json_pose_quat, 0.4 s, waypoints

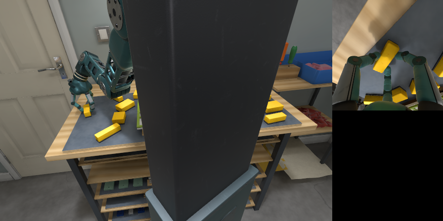R 597 87 925, 0 0 -100, -23 -97 0, 39, tips 0 -29 154, 24 14 153, -24 14 154. Base. Camera -284 192 1404, 70 -45 -55, -57 -82 -5
{"arm": {"position": [0.597, 0.087, 0.925], "rotation": [0.002, 0.993, -0.115, -0.001], "gripper": 0.039, "thumb": [0.000, -0.029, 0.154], "index": [0.024, 0.014, 0.153], "middle": [-0.024, 0.014, 0.154]}, "base": [0.000, 0.000, 0.000]}

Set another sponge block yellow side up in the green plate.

{"arm": {"position": [0.566, 0.041, 0.979], "rotation": [-0.001, 0.979, -0.205, 0.010], "gripper": 0.024, "thumb": [0.000, -0.018, 0.150], "index": [0.016, 0.009, 0.150], "middle": [-0.017, 0.010, 0.150]}}
